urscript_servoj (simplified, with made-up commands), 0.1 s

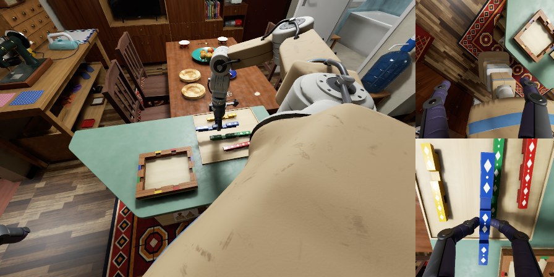R joints 94 74 -115 99 -69 -3 -20, 308 -501 85, 0 -1 -100, -70 71 0, 14, tips 0 -15 145, 0 15 146. L joints 146 18 -102 117 -69 49 -77, 274 134 396, 0 0 -100, 0 -100 0, 126, tips 0 75 146, 0 -74 147. Torso joints 559. Base. Head -55 52. Camera 60 -64 622, 35 -51 -79, -82 -57 0
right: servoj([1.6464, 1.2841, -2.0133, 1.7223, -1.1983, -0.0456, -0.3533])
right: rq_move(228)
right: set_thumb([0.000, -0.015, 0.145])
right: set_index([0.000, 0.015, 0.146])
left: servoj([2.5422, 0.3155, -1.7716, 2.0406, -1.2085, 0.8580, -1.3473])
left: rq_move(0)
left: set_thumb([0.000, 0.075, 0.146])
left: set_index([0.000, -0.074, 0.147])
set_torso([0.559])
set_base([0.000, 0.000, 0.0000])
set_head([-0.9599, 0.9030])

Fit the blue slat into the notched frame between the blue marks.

right: servoj([1.6566, 1.1443, -2.0374, 1.8228, -1.1755, -0.0716, -0.1317])
right: rq_move(255)
right: set_thumb([0.000, 0.004, 0.136])
right: set_index([0.000, -0.015, 0.130])
left: servoj([2.5447, 0.3153, -1.7697, 2.0400, -1.2091, 0.8605, -1.3466])
set_base([0.000, 0.000, 0.0003])
set_head([-0.9573, 0.9025])
